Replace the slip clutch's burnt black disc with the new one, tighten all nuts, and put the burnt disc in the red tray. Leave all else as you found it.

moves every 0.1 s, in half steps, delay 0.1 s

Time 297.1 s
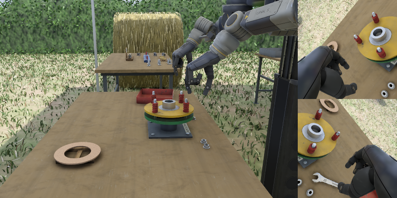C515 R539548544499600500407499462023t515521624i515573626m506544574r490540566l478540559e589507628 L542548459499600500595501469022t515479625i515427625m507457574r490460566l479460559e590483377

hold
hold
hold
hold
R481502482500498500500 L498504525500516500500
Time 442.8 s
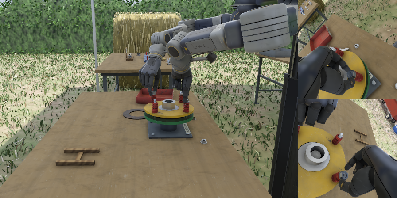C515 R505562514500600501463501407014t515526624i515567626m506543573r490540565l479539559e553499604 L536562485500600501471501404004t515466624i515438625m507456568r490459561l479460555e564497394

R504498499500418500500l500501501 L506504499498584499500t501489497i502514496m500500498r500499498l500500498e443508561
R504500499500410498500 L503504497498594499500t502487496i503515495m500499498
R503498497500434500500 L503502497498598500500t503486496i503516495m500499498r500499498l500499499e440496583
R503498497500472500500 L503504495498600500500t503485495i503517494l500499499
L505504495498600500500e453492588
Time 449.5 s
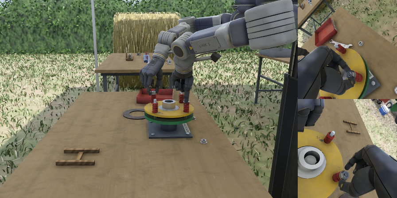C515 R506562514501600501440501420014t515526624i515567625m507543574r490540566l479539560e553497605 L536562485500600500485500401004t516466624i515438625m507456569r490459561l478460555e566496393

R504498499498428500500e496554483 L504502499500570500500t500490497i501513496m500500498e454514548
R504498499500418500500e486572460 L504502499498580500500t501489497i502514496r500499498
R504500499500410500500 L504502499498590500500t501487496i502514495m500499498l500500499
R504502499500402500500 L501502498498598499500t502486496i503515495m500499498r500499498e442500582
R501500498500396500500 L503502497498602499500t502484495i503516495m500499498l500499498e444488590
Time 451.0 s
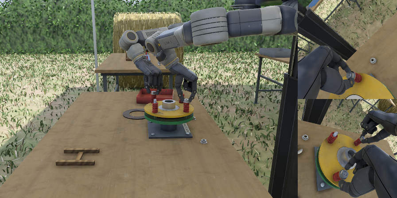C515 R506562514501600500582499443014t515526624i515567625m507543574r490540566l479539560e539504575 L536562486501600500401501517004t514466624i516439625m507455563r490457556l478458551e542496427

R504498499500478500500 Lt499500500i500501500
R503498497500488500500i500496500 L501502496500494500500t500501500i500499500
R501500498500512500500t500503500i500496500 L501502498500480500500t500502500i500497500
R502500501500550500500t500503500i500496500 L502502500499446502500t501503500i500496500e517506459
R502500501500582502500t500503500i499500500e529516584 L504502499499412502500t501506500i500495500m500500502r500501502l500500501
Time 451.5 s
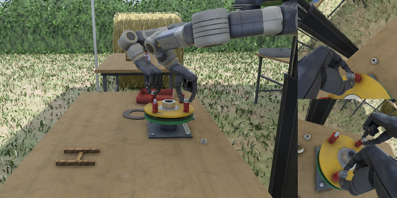C515 R506562514500600500582500443008t515530624i515563626m507543574r490540566l479539560e538504573 L536562485500600500400500505008t513468624i515436625m507455563r490457556l478458551e543497426

R502500501500594502500t501503499i501495498l500500499 L504500499500396500500i500495500m500501507r500502504l500500503
R502500501500598500500t502505499i501492498m500500498r500500498l500500498e546514588 L502498500500394500500t501503500m499502507r500501503l501502505e553514415
R502500501498600500500t502506499m500500497r500500497l500500497 L502498500500394500500i499500500m499501507r500503504l500501503e560506417
R504500501498598500500m500500497r500500497 L502498500500396500500i500502500m500500502r500502504l501502504e564498423
R504500501498588500500t502506498m500500497r500500497l500500498 L502500500502406500500i500502500m500500502e559490436
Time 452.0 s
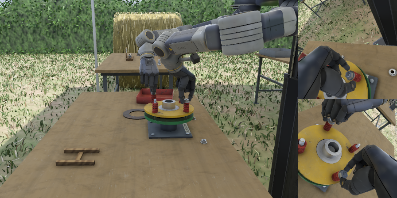C515 R505562514500600501506501400005t514531624i516560625m507543572r490540564l479539557e549507596 L536563485500600499441499419015t515474624i515431625m506457571r490461562l478460556e555499404

R504502499500578500500t503508498i501494499r500501498 L502500500502418501500m500500502r500500502l501501503
R504502499500570500500t503509498i501493498m500500498l500501499 L502498501500426500500e537470464
R506500499498560500500t503510498i501492498m500500498r500501498l500501499e504478509 L502498501500434500500m500500502r500499501e520452479
R506502499500554500500t504512497i501491497m500501498l501501498 L500500500500440500500r500499501e508430492
R504502499500554500500t505513496i502489496m500501498r500501498 L500500500500442500500r500499501
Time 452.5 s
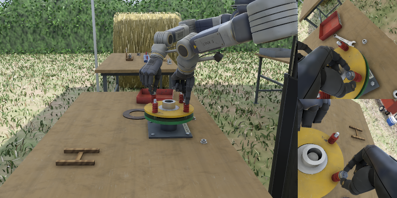C515 R505562514500600500442500418005t513532624i516559625m507544568r490541561l478540555e554500605 L537563485500600500510500400014t515474624i515432626m506457573r490461565l479461559e567492392

R505502497500552500500t505515496i502488496m500500498 L502498500500444500500e498444507
R505502497500548500500 L504498501500448500500e503496497
R505500497500548500500t505517495i502486495m500500498r499501498l500500498 L504500501502450500500e511554487
R503500495500548500500 L502500500500448500500
R503502495500554500500t506518494i503484494m500501498r500501498l500501498 L500498498500440502500e508594498
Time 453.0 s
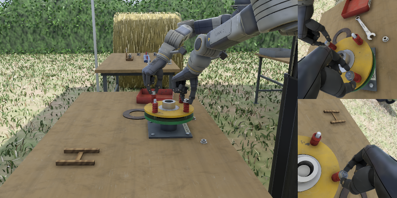C515 R506562515500600500411500454004t513533624i516559625m507544565r490542558l479541553e552501603 L537563485501600500557499418014t515474624i515432626m506457574r490460566l479461559e568485391

R503502495500568500500 L500500500500424502500
R503502495502582500500 L500498498500410500500
R502502493502592500500e458524413 L498498499498402500500e444582573
R502502493500596502500 L500500498498406500500
R501500494500598502500e470526402 L502500500499442502500
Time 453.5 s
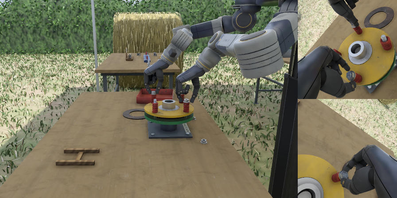C515 R506562515501600500403501525004t512533624i516559625m507545564r490543557l478542551e544508588 L537562485501600501598500482014t515474624i515432626m506457574r490460566l479461559e564511398

R502500493502588500500t509518494m500500499r499500499
R502500493502552500500
R501500494500518500500
hold
hold
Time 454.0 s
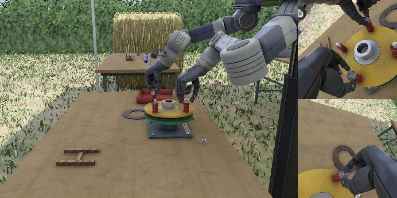C515 R506562515500600500428500570004t513533624i516559625m507545563r489543556l478542551e540513572 L537563485500600500600500499014t515474624i515432626m506457574r490460566l479461559e559516406

hold
Rt508517495i502485495 L500500498500502500500t500499500i500501500
Rt504508498i501493498 L500500498500516500500t500495500i500505500
Rt500499500i501500500 L501500498500528500500t500495500i500505500e517476469
R501502494500494500500t500498500i500501500 L501500498500526500500t500495500i500506500
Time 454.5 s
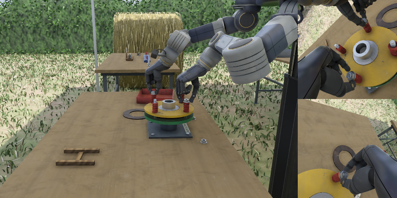C515 R506562515500600500428500570005t513533624i516560625m507545563r489543556l478542551e540513572 L536563485500600500600500490010t515471625i515435626m506457574r490460566l479461559e560515405

R501502496500482500500t501497500i500502500 L502500500500526500500t500501500i500506500
R502502500500450500500t501496500i500503500e507484544 L502500500500554498500t500494498i501506498
R502500501500422500500t501495500i500505500m500499503r500499502l500499502 L504500501500586498500t500491497i501507497m500499498r500499498l500500498
R505498503500420500500t501497500i499504499m500499507r501497504l501498503e520478575 L504500501502588500500t500489497i501509497m500500497r500500497e539410449
R505498503500430500500i499503500m499498507r500498506l501497504 L507500502502578500500t500492499m500500497l500500498
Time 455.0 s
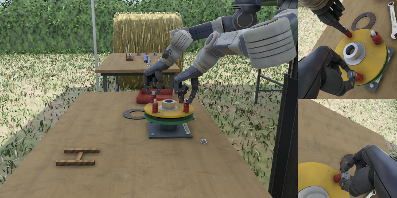C515 R505563514500600500406500533013t514527624i516566626m507544565r490542558l478541552e542510581 L536563485500600499581499442006t515468624i515438625m506456573r490459564l479461558e567504393

R502498501500436500500m499500506r500499504l500499505 L507500502502572500500m500500497r500500498l500499498
R500498502500442500500m500500502e523482552 L505500503501564498500t501495499i502511497
R502498501500448500500t501500500i500499500m500500502r500500502l500501503 L504502501502556500500e492464508
R502498501498452500500m500500502r500500502l501500502 L504502501500554500500
R504498499498448500500m500500502r500500502 L506502499500560498500t501493498i501508498m500500499r499499499e498564499
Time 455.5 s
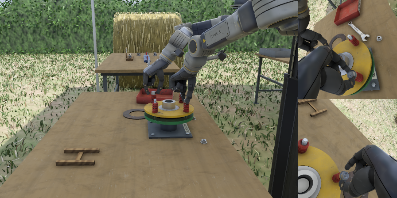C515 R506562514501600501403501477014t515527624i515568626m506543572r490540563l478540558e548505596 L536563485499600500533500406005t515467624i515439625m507456569r490460562l478460556e568484391

R504500499500436500500r500500502e521478536 L508502500500572498500t501492498i501509498l500500499
R502500500500428500500m500500501e515456529 L508502500500582498500i502511497m500500498r500499498
R500498502500430500500 L508502500500582498500t501492498i502513496l501500498
R500498502500434500500 L510502500500578498500t502491497i503515495m500500498r500500498l501499498
R501498498498434500500 L510504498500574498500t502490497i503516495m500500498r500500498e453518551
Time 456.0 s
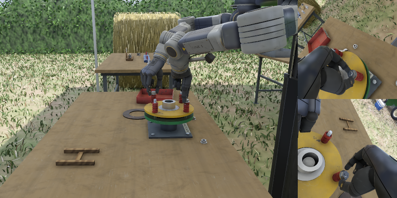C515 R506563514501600501434501425014t515527624i515567626m507543574r490540566l479539559e553497604 L535562486499600501465500406002t514465624i515439626m507456568r490458560l479460554e564498395

R501498498498432500500 L509504496497576497500t503489497i503516495r500499498l500499499e448506558
R504498499500430500500e496552483 L509502494498578499500t503487496m500499498l500500499e447502562
R505498497500426500500 L509504494498582499500t504486496i503518494m500499498r500499498l500500499e451498568
R505500495500416500500 L506504492496592499500t505485495i503518493l500500499e449490578
R503500495500420500500 L506504490496602501500e451486586
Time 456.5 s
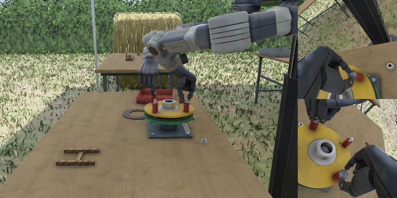C515 R506562515500600500495500400014t515527624i515567626m507543574r490540566l479539559e552505602 L536562486500600501411500455002t513465624i516440626m507455564r490457557l478459552e551500410

R503498495500454500500 L503504489498606500500e458488589
R503498497500486502500 L502502489496594501500t505484495m500500499l500499499e470490573
L502502489496552501500e485494541
L501504487496516501500
L499504488
